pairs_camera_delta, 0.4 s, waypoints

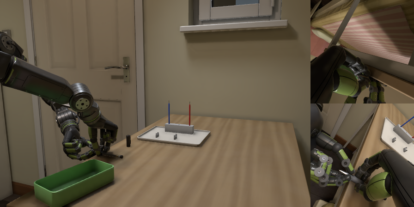R -179 156 897, 1 98 18, 43 -16 89, 6, tips 15 35 124, 24 56 124, 7 57 125, -10 43 56, -22 42 51. L -210 161 913, 87 6 -48, 37 -73 58, 0, tips 17 -38 124, 24 -54 126, 6 -51 125, -10 -42 58, -22 -41 52. Base. Camera 317, -2 -99 -17

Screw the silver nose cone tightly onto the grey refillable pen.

R: position x=-1 y=+11 z=+1 rotation rx=+0.0 ry=-0.7 rz=+0.1 grip=-6 thumb thumb_x=+3 thumb_y=+30 thumb_z=-13 index index_x=-3 index_y=-12 index_z=-5 middle middle_x=-2 middle_y=-14 middle_z=-7 ring ring_x=+0 ring_y=+0 ring_z=+0 little little_x=+0 little_y=+0 little_z=+0 | L: position x=+3 y=-1 z=+3 rotation rx=+21.1 ry=+1.0 rz=-11.3 grip=+1 thumb thumb_x=-1 thumb_y=-6 thumb_z=-2 index index_x=-2 index_y=+6 index_z=-2 middle middle_x=+0 middle_y=+2 middle_z=-1 ring ring_x=+0 ring_y=+0 ring_z=+1 little little_x=+1 little_y=+0 little_z=+1 | base forward=+0 left=+0 turn_left=+0.0
